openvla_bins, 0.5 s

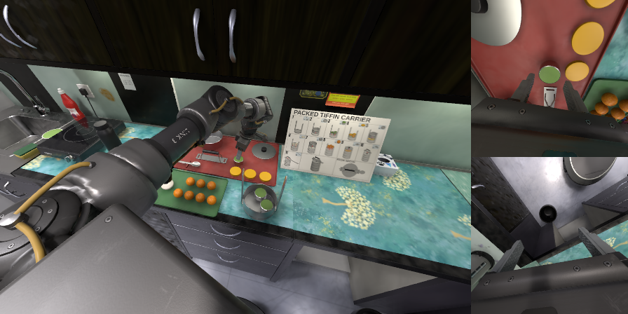R 606 316 155, 0 72 69, -84 -38 39, 110. L 27 -19 861, -19 65 74, -40 64 -66, 58. Base. Head 33 44. Camera 662, 0 -72 -69

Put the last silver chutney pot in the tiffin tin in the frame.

128 128 128 128 128 128 255 125 139 141 128 128 128 148 128 128 128 128 128
